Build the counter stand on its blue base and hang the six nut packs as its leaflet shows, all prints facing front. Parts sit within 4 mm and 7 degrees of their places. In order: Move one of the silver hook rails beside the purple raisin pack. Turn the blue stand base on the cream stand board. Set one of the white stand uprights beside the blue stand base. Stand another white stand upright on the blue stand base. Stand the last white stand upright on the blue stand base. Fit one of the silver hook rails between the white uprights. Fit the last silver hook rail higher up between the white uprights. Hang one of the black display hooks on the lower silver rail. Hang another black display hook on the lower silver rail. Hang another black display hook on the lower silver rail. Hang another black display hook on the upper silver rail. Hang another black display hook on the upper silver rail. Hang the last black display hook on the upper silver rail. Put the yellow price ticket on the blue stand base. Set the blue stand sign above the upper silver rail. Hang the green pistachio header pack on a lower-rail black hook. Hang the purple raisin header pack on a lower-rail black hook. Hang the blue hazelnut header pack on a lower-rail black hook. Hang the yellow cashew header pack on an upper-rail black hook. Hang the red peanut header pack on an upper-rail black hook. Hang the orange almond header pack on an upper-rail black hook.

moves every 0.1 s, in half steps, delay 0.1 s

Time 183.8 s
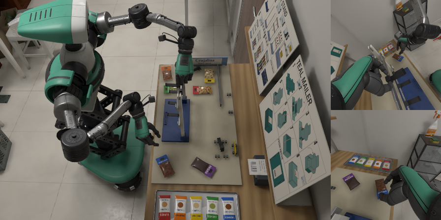C555 R476775403555583488481498402016t515525625i516569626m506543574r490540566l479539559e407719369 L499740453486599501505500600018t515477624i515433625m506457575r490459566l479461560e457714538

R541418504499502503500 Lt500499500
R538418503500498504500e512458517 L501482497t500498500
R533422501500494504500e504460514 L506452498t500498500
R527432497500492504500e497472508 L509440500t500498500
R520444496502494504500 L510448502499498498500
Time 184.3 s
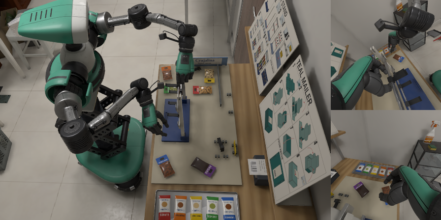C555 R486754403552585489484497401016t515525625i516569626m506543574r490540566l479539559e409709372 L500732453486599500505500600016t515475624i515432625m506457575r490459566l479461560e455710533

R514464498502496504500 L515468513499492498500
R509482500 L526482530501482497500
R503496501 L538494547500474496500
L547500558499468494500
L547504563499464494500e503496573
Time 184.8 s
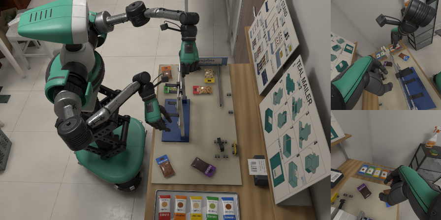C555 R488750403551586491486498401016t515525625i516569626m506543574r490540566l479539559e409708372 L509727462489599498486500599015t515475624i515432625m506457575r490459566l479461560e456708541

L545506563499464494500e500494570
L539508564499464494500e494492572
L530510563499464492500
L520510566500464491500
L509514566500464491500
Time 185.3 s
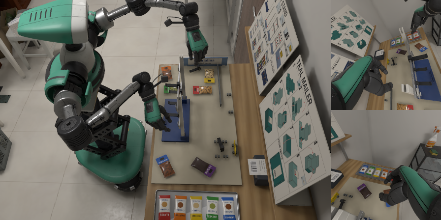C555 R488750403551586491486498401016t515525625i516569626m506543574r490540566l479539559e409708372 L519730479497600495453503588015t515475624i515432625m506457575r490459566l479461560e454706561

L498516566499464492500
L487518567498464490500
L479520566498464490500e457490582
L475520568498464490500e452488575
L478522569499466492500e454496566
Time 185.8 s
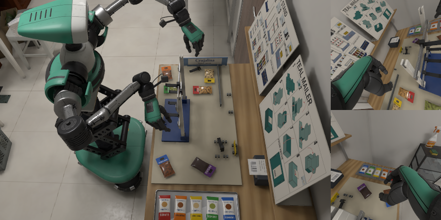C555 R488750403551586491486498401016t515525625i516569626m506543574r490540566l479539559e409708372 L516735498509599494426511567015t515475624i515432625m506457575r490459566l479461560e443705584

L484520568497466493500e457498556
L490518568497464493500
L493516569497464493500
L496518571498464494500
L501516572498464494500
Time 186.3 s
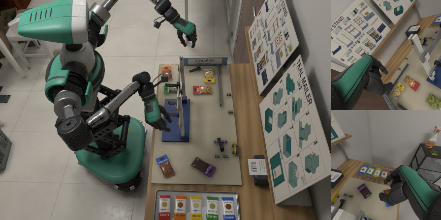C555 R488750403551586491486498401016t515525625i516569626m506543574r490540566l479539559e409708372 L514740515518598495411518541015t515475624i515432625m506457575r490459566l479461560e432706598

L504514570497464493500
L504516570497464493500
L506512563498468494500e476510521
L506510550498474496500e482504514
L504506533498484496500e492504506
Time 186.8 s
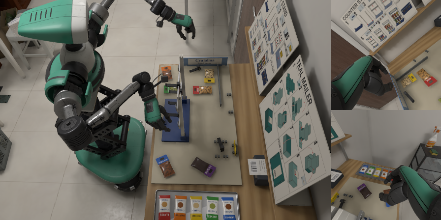C555 R488750403551586491486498401016t515525625i516569626m506543574r490540566l479539559e409708372 L515744533525597498404525510015t515475624i515432625m506457575r490459566l479461560e426710605

L502502514499492498500
hold
hold
hold
R500506500e503518497 L500506500e509520500
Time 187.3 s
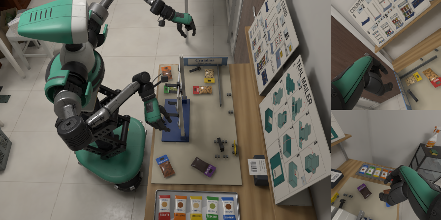C555 R488750403551586491486498401016t515525625i516569626m506543574r490540566l479539559e409708372 L516744536526596499404526505015t515475624i515432625m506457575r490459566l479461560e425710605

R503520501e511554491 L502522499501502502500e519562505
R503540501e519586488 L502542499e527600506
R504552498e519596488 L505554502501500502500e527614506
R504554498500500500500e513578490 L505554502e525612502
R500546500e507550495 L500546500e522598499
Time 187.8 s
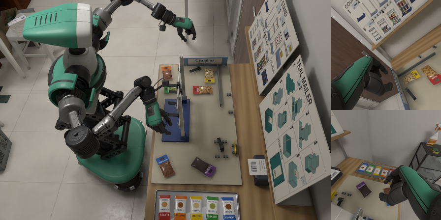C555 R488760403550586490485498401016t515525625i516569626m506543574r490540566l479539559e413727370 L517755536525597499403525506015t515475624i515432625m506457575r490459566l479461560e431735606

R498536501e503534497 L496534500e519588498
R496528500e503532497 L496526500e522586495
R496516500e501528497 L497514499501500497500e525580491
R498500501 L497498499e518550490
R498496501499500498500
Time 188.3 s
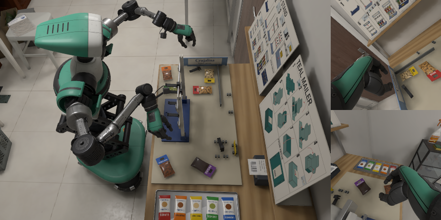C555 R488768403551586491486498401016t515525625i516569626m506543574r490540566l479539559e414735369 L516763536526597499404526506015t515475624i515432625m506457575r490459566l479461560e436756605

hold
hold
hold
R499502518499490503500 L502504510494490501500
R494502537497478503500 L498502520488478498500
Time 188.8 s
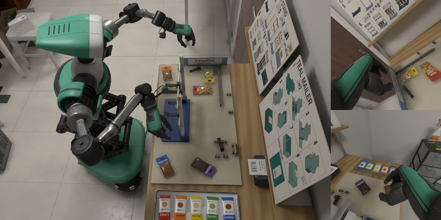C555 R487767405551586492489497401016t515525625i516569626m506543574r490540566l479539559e414734369 L516762537526597498403526502015t515475624i515432625m506457575r490459566l479461560e436756605

R491500550495472504500 L495500528486472497500
R490502557493468505500 L495500533486468497500
R492504562493466505500 L496502537486466497500
R494504566495464504500 L498504536485466500500
R492504567495464504500 L500504535487466499500
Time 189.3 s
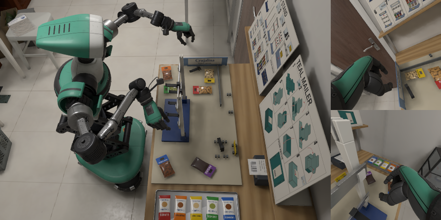C555 R486768419549587501515492402016t515525625i516569626m506543574r490540566l479539559e417732371 L515762545529595493407526473015t515475624i515432625m506457575r490459566l479461560e432756608

R493504569493464505500 L500502535487466501500
R494504570493464503500e524480520 L502502539488466503500
R494506572494464502500 L504504540488466503500
R496506576494464501500 L505506541491466504500
R497506578494464501500 L508506543492466508500
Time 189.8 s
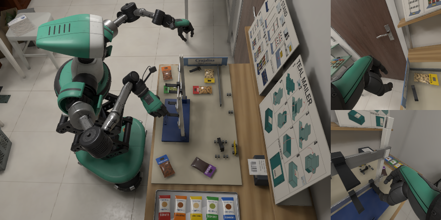C555 R484770441544589512551486415016t515525625i516569626m506543574r490540566l479539559e424728377 L516763557530595491422519440015t515475624i515432625m506457575r490459566l479461560e432757608

R498508580496464500500 L509504540494464507500
R498510581495464498500 L508502538493464505500
R500510585495464498500e538482542 L504502535493464503500
R502510589494464496500e540480546 L504500533492464501500e512494493
R506512593493464494500e544486551 L503498531494464501500
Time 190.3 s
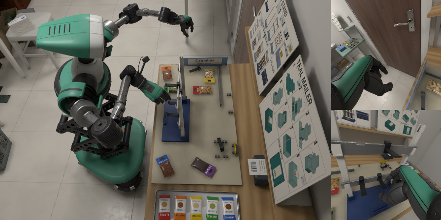C555 R484772462540590519574481435016t515525625i516569626m506543574r490540566l479539559e435723387 L518764566528596493444511418015t515475624i515432625m506457575r490459566l479461560e436757605

R511514596493464494500e545492554 L500496530494464501500
R515516596491464495500e544494561 L499498529494464501500e510486493
R521518598489466496500 L501498528493464499500e501462502
R530520598489468494500 L501496528491464500500e497446503
R536520598489470494500 L499494527491466500500e496448502
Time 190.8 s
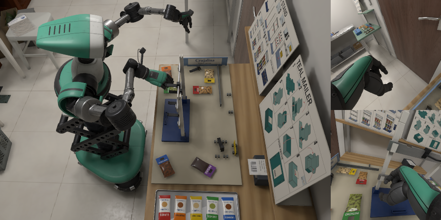C555 R488776488536590523589473464016t515525625i516569626m506543574r490540566l479539559e447722405 L518764574530595497475504403015t515475624i515432625m506457575r490459566l479461560e438749604

R542520593487472495500 L497494523493472499500e497458499
R548522590486474493500 L499496518496478500500e497470499
R555524585486478493500 L500498509497488499500e499482498
R559524581484480494500
R564522577484482494500
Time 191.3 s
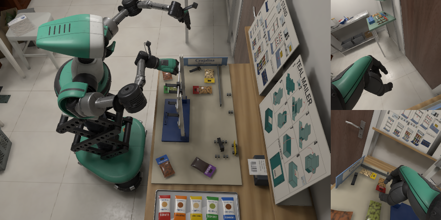C555 R501783513535592519594466491016t515525625i516569626m506543574r490540566l479539559e455724427 L518763579531595498495500400015t515475624i515432625m506457575r490459566l479461560e437742604

R565524574484484494500
R565526570484484494500
R564528568486484493500e513556566
R560532563489486494500e516582556
R556536554489490494500e510594548
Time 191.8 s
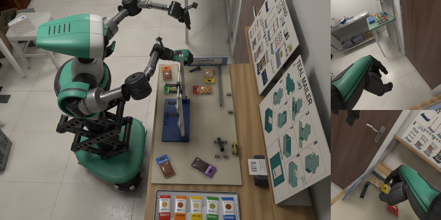C555 R517790533537592511592462512016t515525625i516569626m506543574r490540566l479539559e459737446 L518763579531595498495500400015t515475624i515432625m506457575r490459566l479461560e437743604

R545540539491492495500e503580542
R535540524494494496500e498558529
R517524510e497534514
R506508499
hold
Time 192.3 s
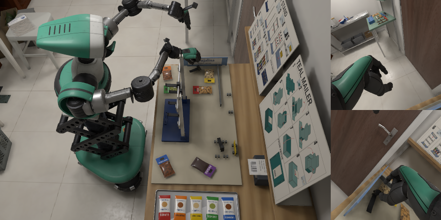C555 R526799542538592507590461520016t515525625i516569626m506543574r490540566l479539559e458750453 L518763579531595498495500400015t515475624i515432625m506457575r490459566l479461560e437742604

hold
hold
hold
R501500497
hold
hold
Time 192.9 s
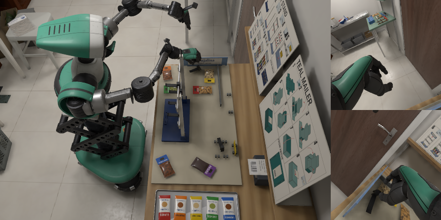C555 R527799541539592507590461519016t515525625i516569626m506543574r490540566l479539559e459750453 L518763579531595498495500400015t515475624i515432625m506457575r490459566l479461560e437742604

hold
R505522502501502502500e499524507
R512544502502502504500e498546510
R512548502e496552506
R510538502e494544507
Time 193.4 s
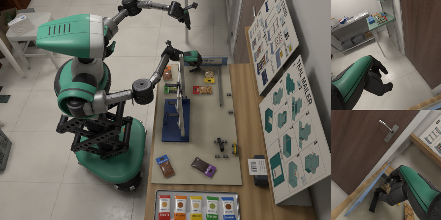C555 R528807541537593507591462518016t515525625i516569626m506543574r490540566l479539559e458758454 L518763579531595498495500400015t515475624i515432625m506457575r490459566l479461560e437743604

R504522500e495526504
R500506500
hold
hold
Rt500504500i499496500
Rt500506500i500494500
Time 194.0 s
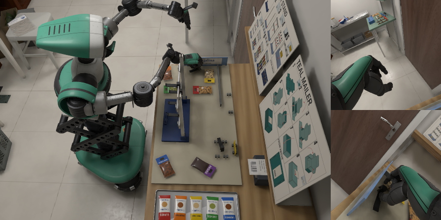C555 R529810542537593507591462518015t515526625i515568626m506543574r490540566l479539559e457761455 L518763579531595498495500400015t515475624i515432625m506457575r490459566l479461560e437743604

Rt500506500i500493500
Rt500506500i501493500
Rt500506500i501493500
Rt500506500i501493500
Rt500503499i500495499
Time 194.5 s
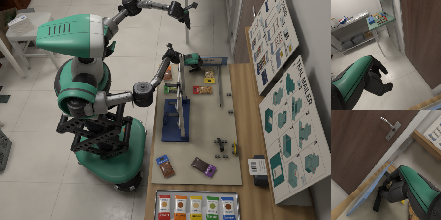C555 R529809542537593507591462518003t515533625i516560627m506543574r490540566l479539559e457761454 L518763579531595498495500400015t515475624i515432625m506457575r490459566l479461560e437743604

Rt501507497i501491496m500500499r500500499l500500499
Rt501511496i502487495m500500497r500500497l501500497
Rt501513495
R500496500t501513496m500500497r500500497l501501497
R500472500m500500497r500500497l501501497
